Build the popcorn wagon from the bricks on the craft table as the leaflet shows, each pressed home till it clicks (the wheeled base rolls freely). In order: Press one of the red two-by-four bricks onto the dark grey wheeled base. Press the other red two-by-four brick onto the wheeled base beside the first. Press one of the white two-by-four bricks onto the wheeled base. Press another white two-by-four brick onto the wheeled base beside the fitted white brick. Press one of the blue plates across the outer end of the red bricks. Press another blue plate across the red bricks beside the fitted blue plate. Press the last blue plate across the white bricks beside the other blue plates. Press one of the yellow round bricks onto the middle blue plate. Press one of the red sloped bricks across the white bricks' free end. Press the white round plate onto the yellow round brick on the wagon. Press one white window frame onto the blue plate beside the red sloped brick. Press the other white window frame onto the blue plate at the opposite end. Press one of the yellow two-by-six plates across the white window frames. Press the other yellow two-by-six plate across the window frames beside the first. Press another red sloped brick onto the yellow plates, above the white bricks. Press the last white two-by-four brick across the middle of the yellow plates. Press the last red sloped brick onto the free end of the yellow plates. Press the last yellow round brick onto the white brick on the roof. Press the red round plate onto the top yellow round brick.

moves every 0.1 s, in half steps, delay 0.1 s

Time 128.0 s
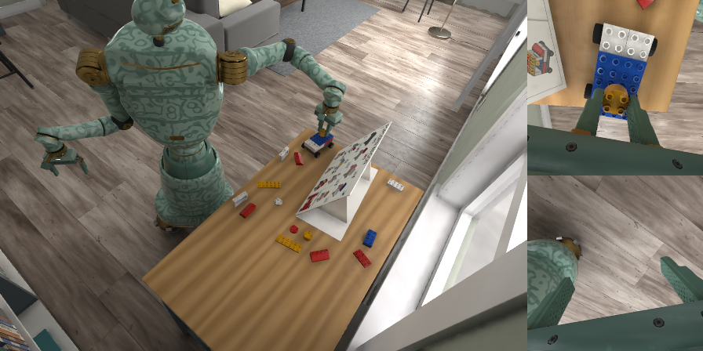C550 R306764462500600499401500486110e358726511 L582725501501600498434502575030e536661558

L500514500
L500508500
L500504500
L500504500
Le501510497
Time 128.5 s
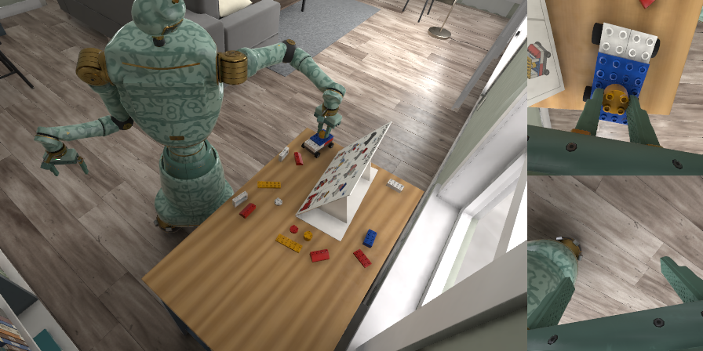C550 R306764462500600499401500486110e358726511 L583727501501600498434502575030e536662558

L498500501
L500500500
hold
L502502499
L500504500
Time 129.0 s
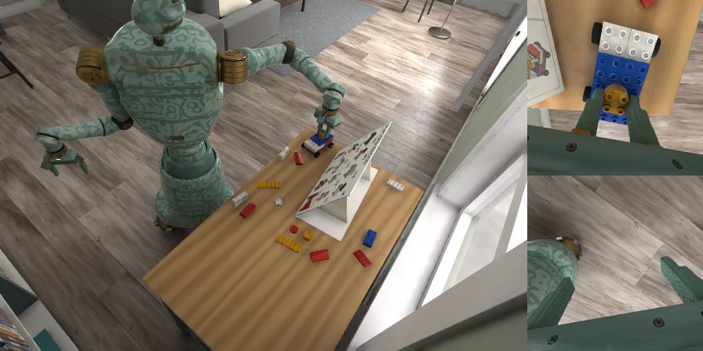C550 R306764462500600499401500486110e358726510 L583728501501600498434502575030e536663558

L500508500
L500512500
L500514500
L501514502
hold
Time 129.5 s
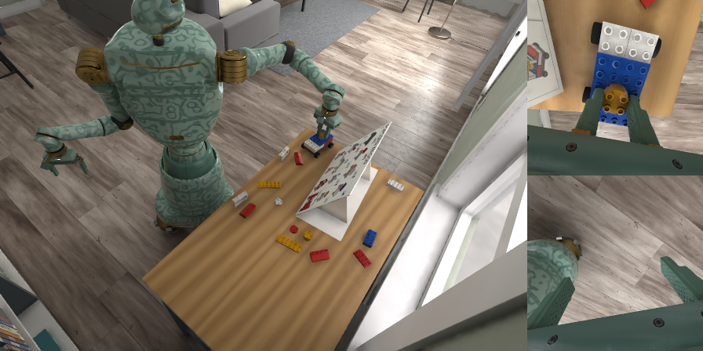C550 R306764462500600499401500486110e358726510 L582729501501600498434502575030e536663558

hold
hold
L501506502
L501504502
L500502500
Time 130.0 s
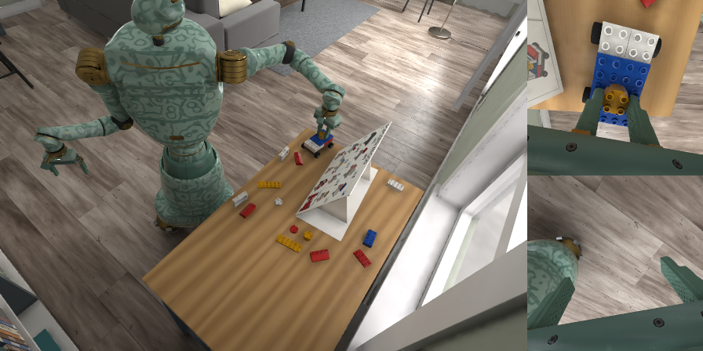C550 R306764462500600499401500486110e358726510 L582729501501600498434502575030e536663558

L500500500500500500510
hold
hold
hold
L500496500
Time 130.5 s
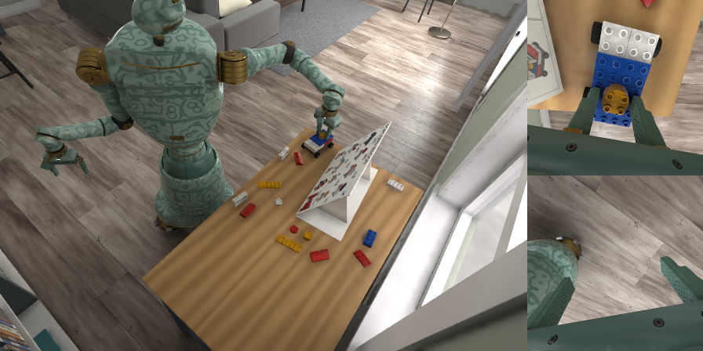C550 R306764462500600499401500486110e358726510 L583729501501600498434502575040e536663558

L500476500
L495456496500504500500
L471458478500518500500e501482502
L443476456500534500538e503490498
L423506441501548502500e509500492
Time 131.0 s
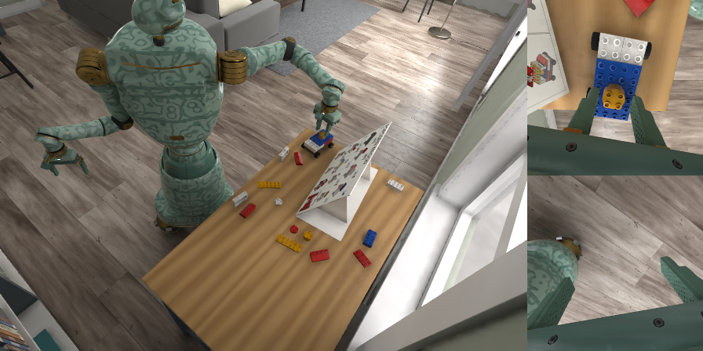C550 R306764463500600499401500486110e358726510 L579722498502600498440502580040e536660558

L413528433501556502500e518502483
L413536433498556501500e522506476
L418534437498550501500e527508468
L438532452500540500500e525510469
L457528468500526500500
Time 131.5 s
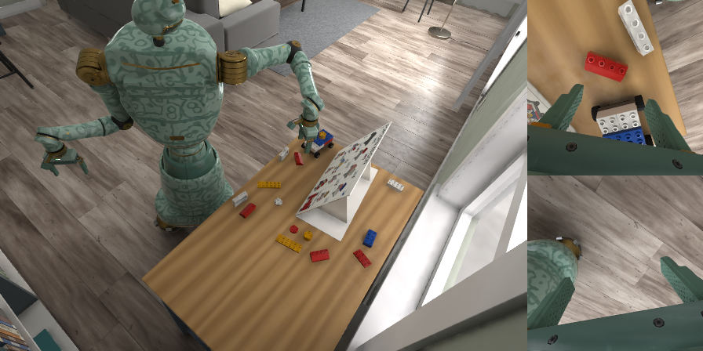C550 R306764462500600499401500486110e358726510 L557729482501600499482501598078e541660553

L480520484498514501500
L492512496
hold
hold
hold
L508518495
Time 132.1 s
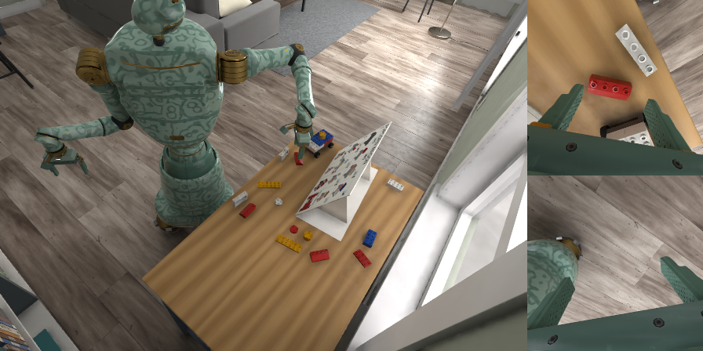C550 R306764462500600499401500486110e358726510 L554733479501600498491502600078e544661550

L513536491500498500500
L513548491
L507546496e507518486
L502534499e505512489
L498520501500500500460e504502495
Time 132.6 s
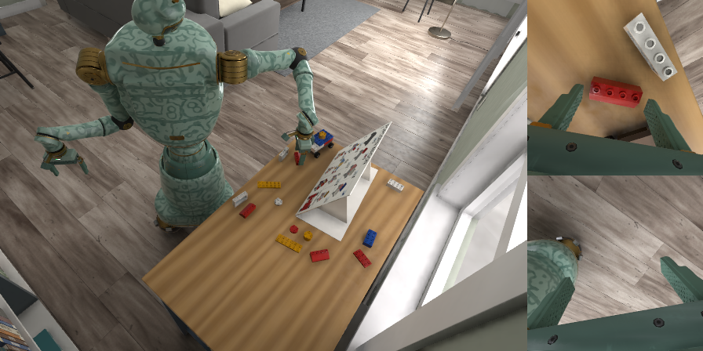C550 R306764462500600499401500486110e358726510 L556742477501600499490501600078e546664546

L498508501500500500460
L500502500500500500460
L500500500500500500490
L500496500500500500490
L500472500498500501490
L500442500
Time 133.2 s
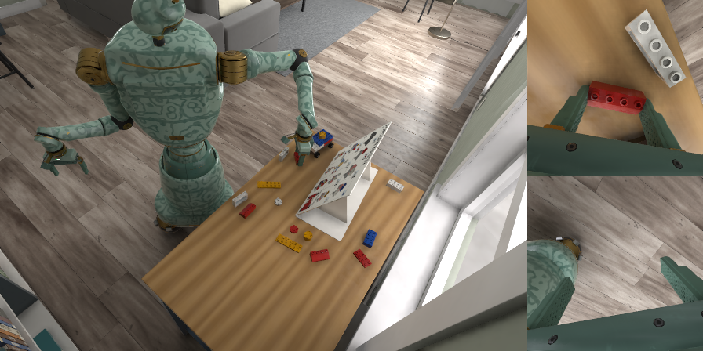C550 R306764462500600499401500486110e358726510 L556744477501600499490501600062e546664545

L500408500500500500500e492474517
L502382499e492470517
L502368499e494466513
L502364499e501458504
L502364499e503458501
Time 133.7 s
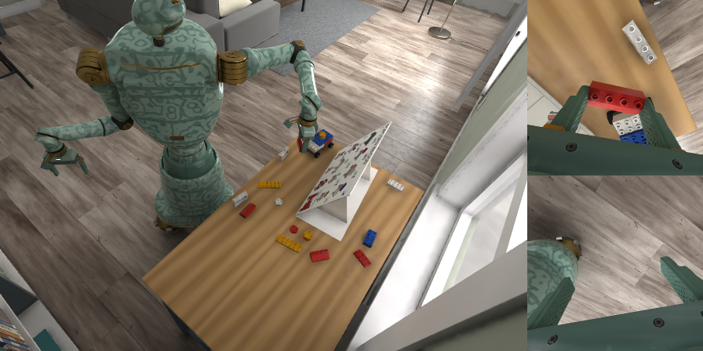C550 R306764462500600499401500486110e358726510 L556719477501600498490502600062e544657550

L502362499e508458490
L499364498e508454487
L501362497e511448481
L503364498502498499500e511444476
L507368493502492499500e512440471
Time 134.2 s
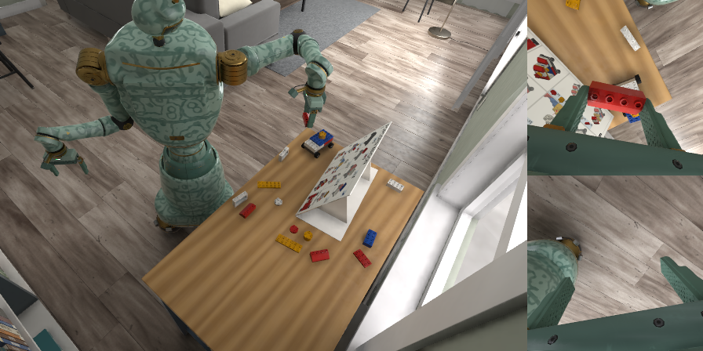C550 R306764462500600499401500486110e358726510 L556684477501600498491502600062e545645548

L523404480501470502500e518454462
L545446466501446502500
L560490456500430500500
L563516454499426498500
L561528455499426498500
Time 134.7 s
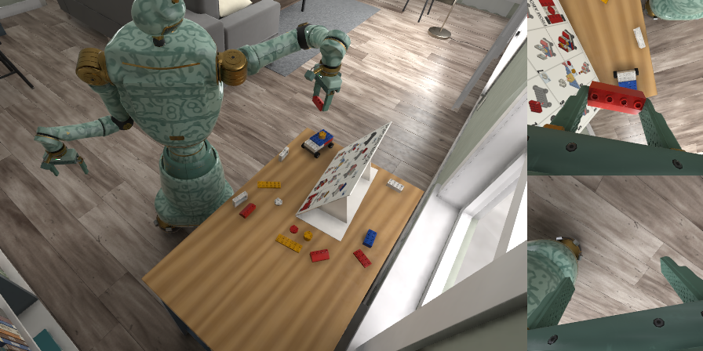C550 R306764462500600499401500486110e358726510 L562663472500600499465501594063e551636538

L561530455501426497500
L563530454501424497500
L563530454501424497500
L563528454498424497500
L561528455498424497500
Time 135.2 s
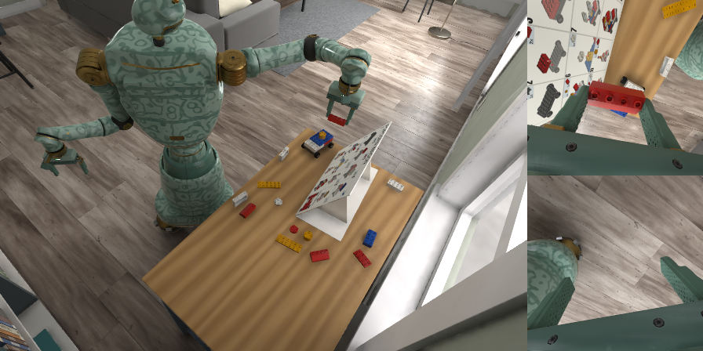C550 R306764462500600499401500486110e358726510 L579671459500600499411500546062e557640524

L554528462499424498500
L548530471501426497500
L538530482501426497500
L527528494499424498500
L514528507499424498500
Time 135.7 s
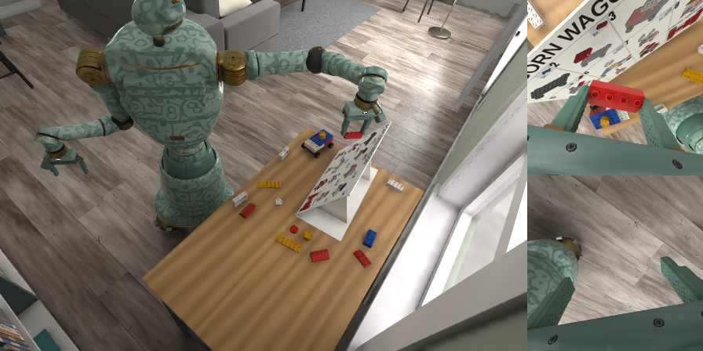C550 R306764462500600499401500486110e358726510 L592678451500600499401500487062e560645512

L502528518499424498500
L491528530499426498500
L480528542500426500500
L469528554500426500500
L461528561500426500500e480508571
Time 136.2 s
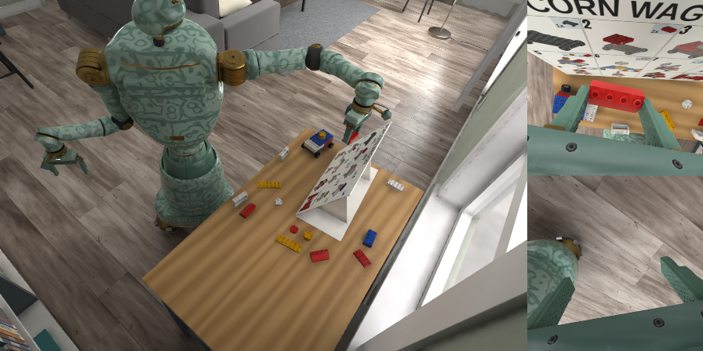C550 R306764462500600499401500486110e358726510 L593686454501600498431499427062e558645520

L459528565499424503500e477518570
L458528564499426503500e472522571
L458528564501426502500e469522569
L456528565501426502500e465524566
L456526565501424502500e460528567
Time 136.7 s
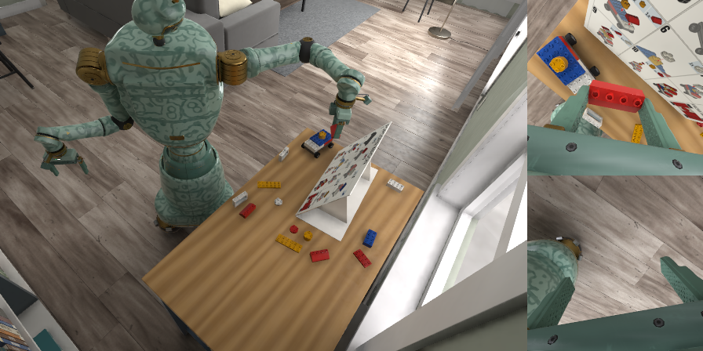C550 R306764462500600499401500486110e358726510 L582694472501600498498498400062e552649538

L459528565501426502500e459532561
L460544562501428502500
L462564559500434500500
L473592539500456500500
L486608519501480502500e477556513
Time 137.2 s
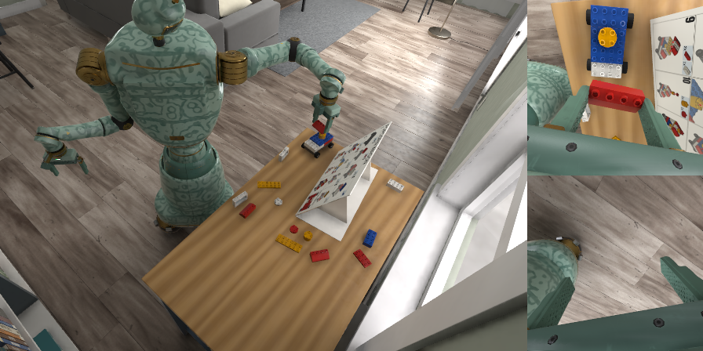C550 R306764462500600499401500486110e358726510 L572705488501600498559498420062e540658554

L496596505501494502500e491536501
L498570501e497514499
L498538501499500498500
L500516500
L500504500
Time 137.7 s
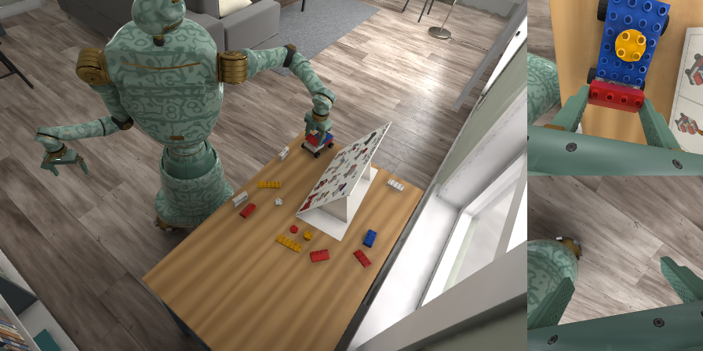C550 R306764462500600499401500486110e358726510 L570727490501600499567499426062e537666556

hold
hold
L501500502
hold
L500506500
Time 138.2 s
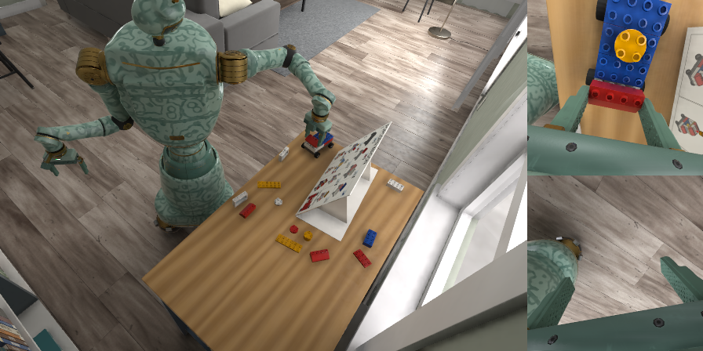C550 R306764462500600499401500486110e358726510 L570727490501600498567498426062e537666556

L500510500e503494498
L500508500e504486499
L501504502e503488501
L501502502e501492502
hold
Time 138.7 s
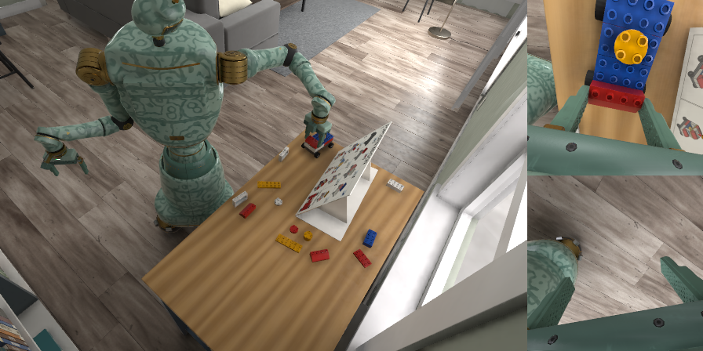C550 R306764462500600499401500486110e358726510 L570729490501600499567498425062e538665556

hold
L501502497
L499502498
L500506500
L500512500
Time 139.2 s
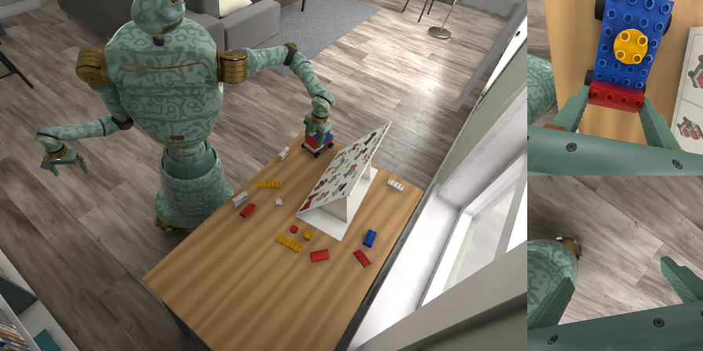C550 R306764462500600499401500486110e358726510 L570729490501600499567498425062e538664556

L500516500
L501520502
L501522502
L501520502
L501518502
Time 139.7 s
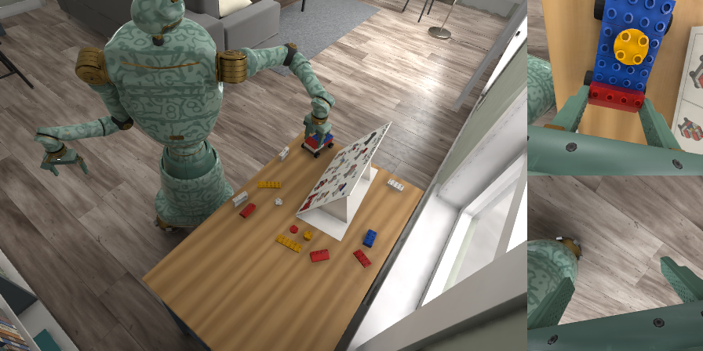C550 R306764463500600499401500486110e358726510 L570730490501600498567498425062e538664555

hold
hold
hold
hold
L501512502
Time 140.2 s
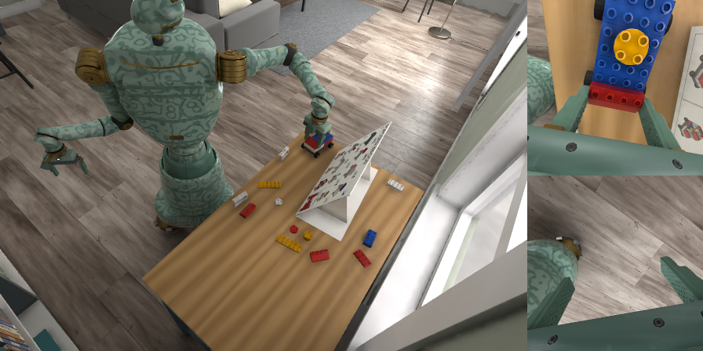C550 R306764463500600499401500486110e358726510 L570730490501600498567498425062e538664555

L501506502
L501504502
L501500502500500500510
hold
hold
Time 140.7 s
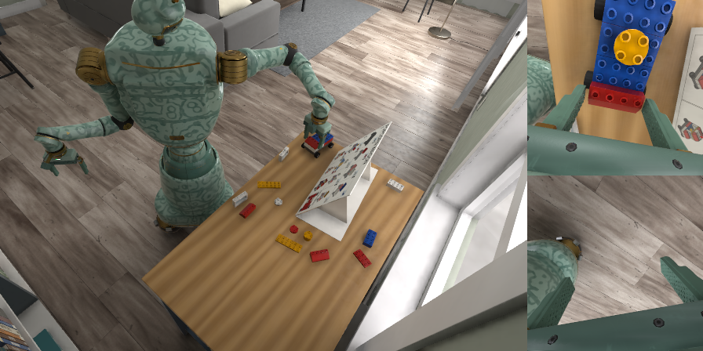C550 R306764462500600499401500486110e358726510 L571730490501600499567498425072e538664556

hold
L500496500
L499474498
L496452493
L480452465500502500500e516488485
L459466431500504500474e532500465
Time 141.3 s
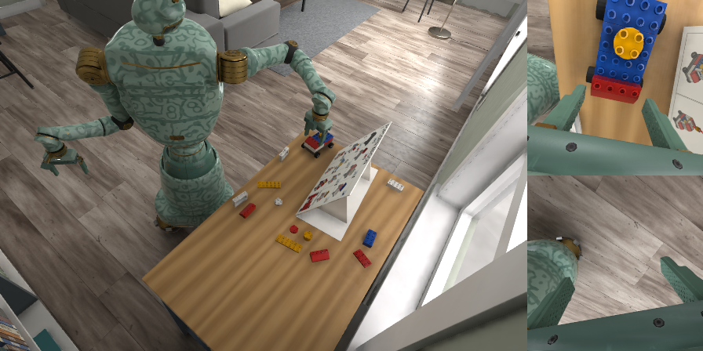C550 R306764462500600499401500486110e358726510 L570724489501600498567498425072e538662556

L445488405500506500500e547510440
L438506395500506500500
L437518393501506502500
L436518391500506500500
L436518391500508500500
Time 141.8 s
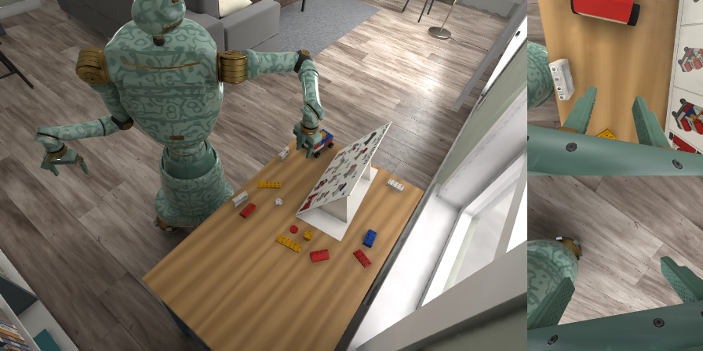C550 R306764462500600499401500486110e358726510 L556723467501600499563498423046e550663540

L437516393500508500500e546464374
L437518393498506501500e536452362
L436518391498506501500
L439518392497506499500
L444518400497506499500
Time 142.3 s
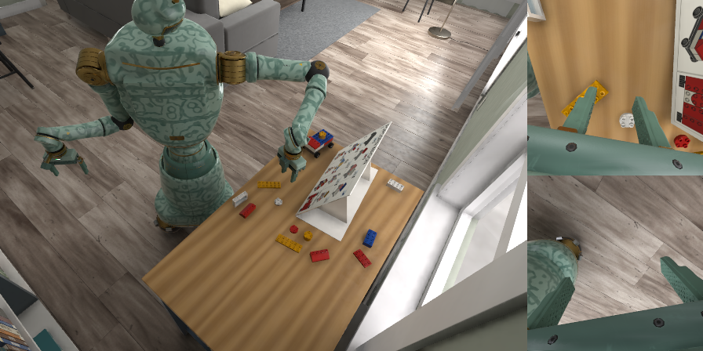C550 R306764462500600500401499486110e358726510 L538728435501600499558499418046e561654505

L455520424498504501500
L469518449498504501500
L484514472
L495510489
hold
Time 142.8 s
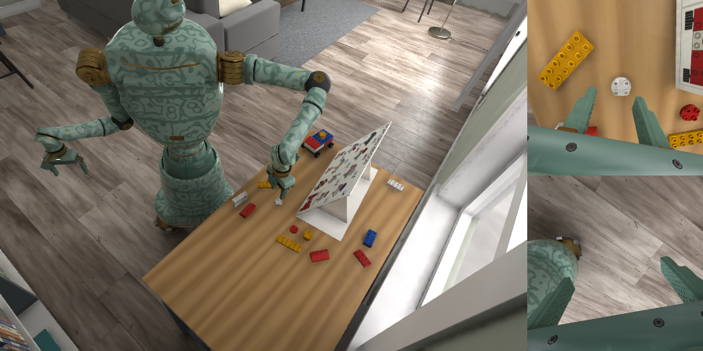C550 R306764462500600500401500486110e358726510 L529732421501600499555498416046e558650482

hold
hold
L504518495498500501500
L506538491499500503500
L506548491
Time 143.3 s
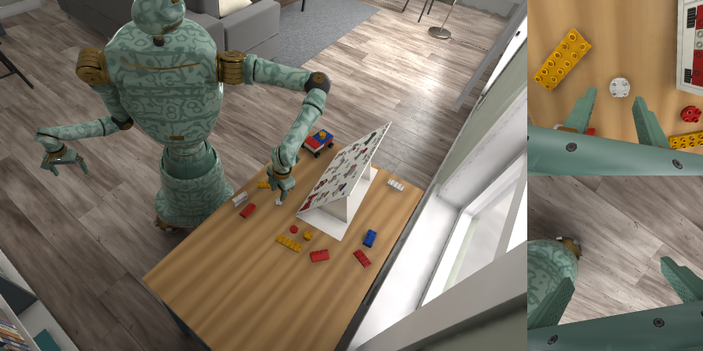C550 R306764462500600499401500486110e358726510 L529735420500600498555498416046e558650481

L506546494
L503534498
L502520499
hold
L500502500498500501460
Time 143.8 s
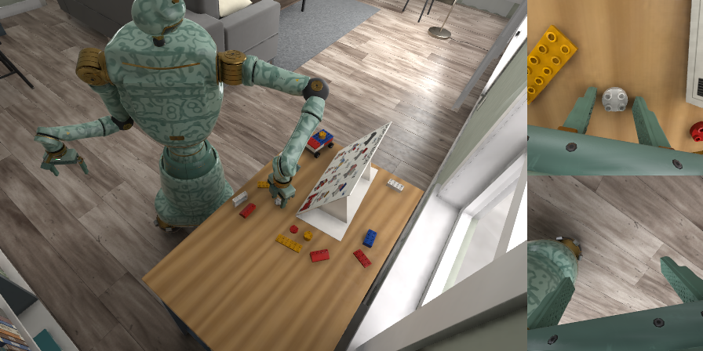C550 R306764462500600499401500486110e358726510 L530744418500600498555499417046e556653477

L501500502500500500460
L499500503500500500469
hold
L501496502
L503474505
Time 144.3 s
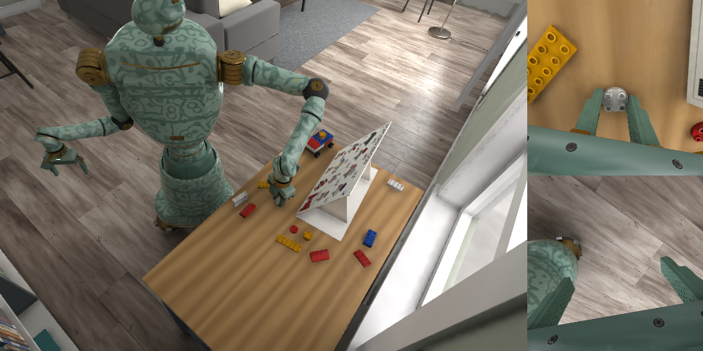C550 R306764462500600499401500486110e358726510 L530745418499600498555499417031e556654477

L510454515
L530450550500502500500
L551462584500504500500
L562468605501504502500
L565470610501504502500
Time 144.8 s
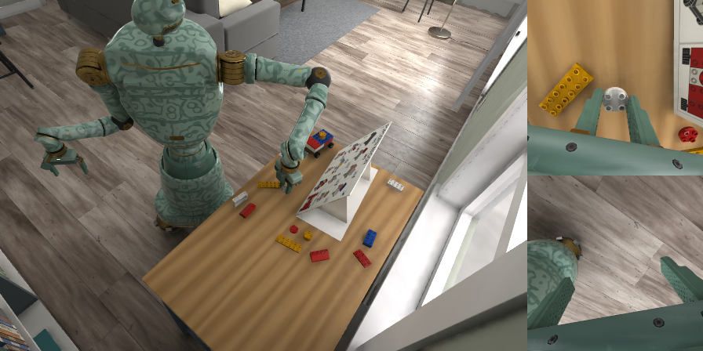C550 R306764462500600499401500486110e358726510 L538735431500600497553498415031e560652492

L567470609500504500500
L568470611502504499500
L568470611503504501500e464512624
L568470611503504501500e457504617
L568470611502504499500e453494603
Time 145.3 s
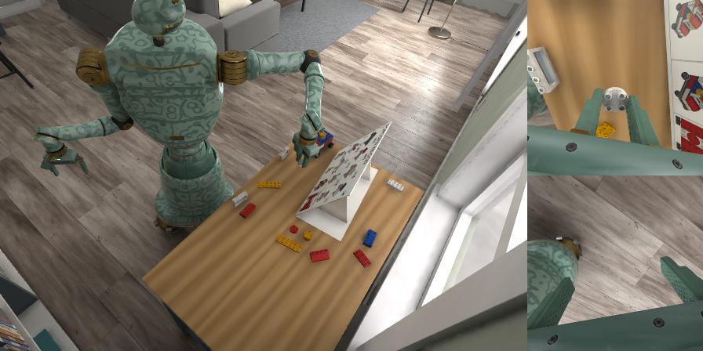C550 R306764462500600499401500486110e358726510 L556727459499600497550498414031e556656529

L569470612502504499500e451482590
L569470612500504500500e450482576
L571470611500504500500e450478569
L569472608502504499500e455478556
L564480601502504499500
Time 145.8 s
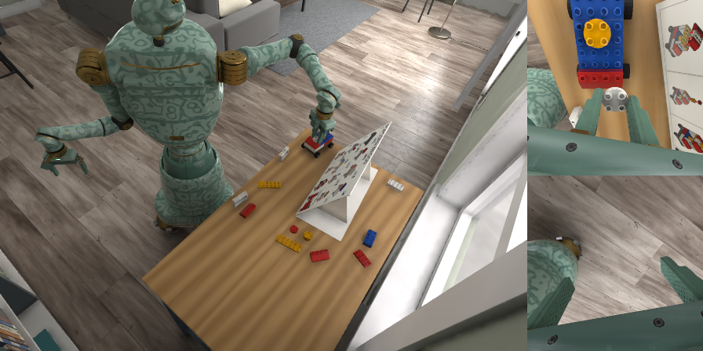C550 R306764462500600499401500486110e358726510 L574719488499600497547498412031e543653552

L546504573
L526528543
L511526517
L503510505
hold
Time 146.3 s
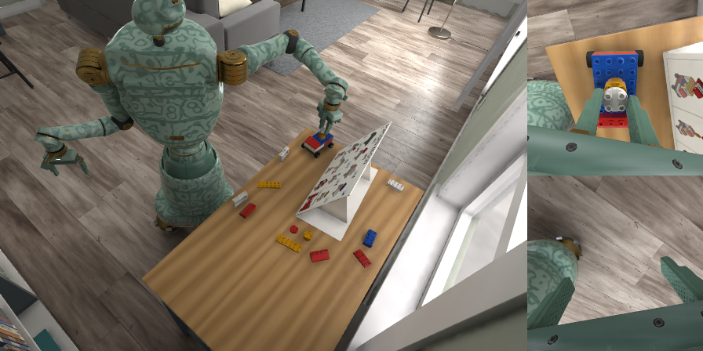C550 R306764462500600499401500486110e358726510 L582722501500600498546498411031e538651558

hold
L499508498
L499514498502500499500
L499512498
L500508500
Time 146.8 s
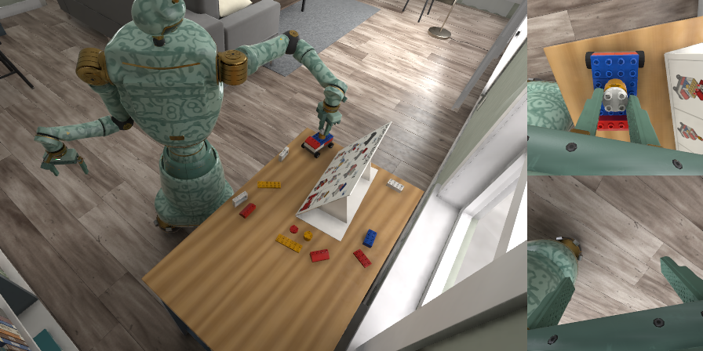C550 R306764462500600499401500486110e358726510 L582724501500600499546499411031e538652557

L500506500
L500504500
L498502501
hold
L501502502
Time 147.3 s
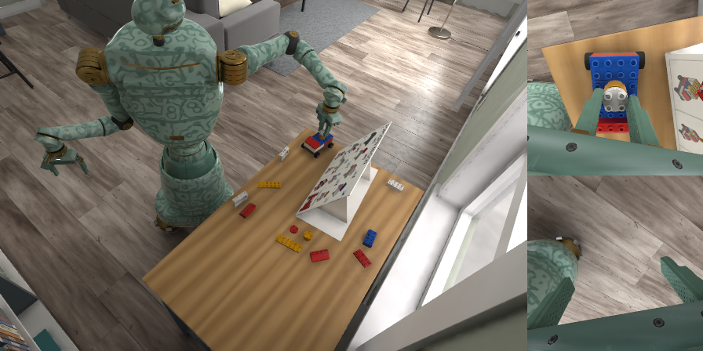C550 R306764462500600499401500486110e358726510 L582725501501600499545498411031e538652557

L502502499500500500500
L500504500
L500506500
L501510502
L501512502
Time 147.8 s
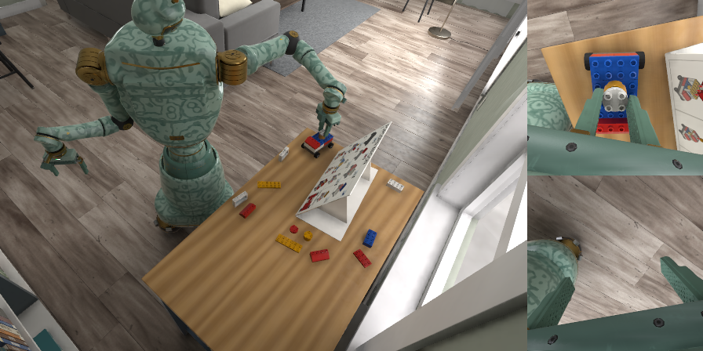C550 R306764462500600499401500486110e358726510 L582725501501600498545498411031e538652557

L500514500
L500512500
hold
L501512502
hold
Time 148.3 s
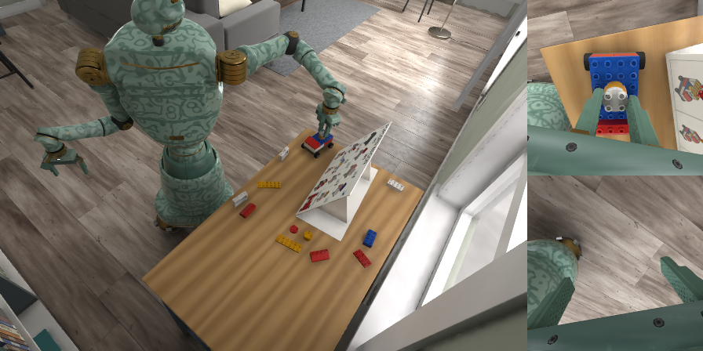C550 R306764462500600499401500486110e358726510 L582726501501600498545498411031e538652557

hold
hold
L501508502
L501504502e498508501
L501502502
